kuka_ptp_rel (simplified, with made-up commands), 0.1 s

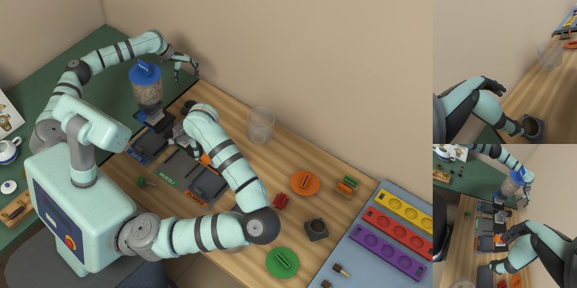R joints 117 79 -56 124 151 -101 57, 363 -132 402, -14 -18 -97, 58 78 -23, 46, tips 13 10 104, 18 69 105, 3 69 105. L joints 80 62 -56 65 119 -65 21, 685 261 195, -10 -30 -95, -95 32 0, 72, tips 12 3 105, 18 -82 105, 3 -82 106. Torso joints 167. Base. Camera -143 -721 1478, 42 42 -80, 70 -71 -1

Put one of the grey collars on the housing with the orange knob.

R: PTP_REL {A1 0.08, A2 0.00, A3 0.01, A4 -0.05, A5 0.08, A6 -0.07, A7 0.02}
L: PTP_REL {A1 -1.94, A2 -0.52, A3 -1.46, A4 -0.07, A5 -0.40, A6 4.27, A7 -0.55}
L: GRIP(72.1)
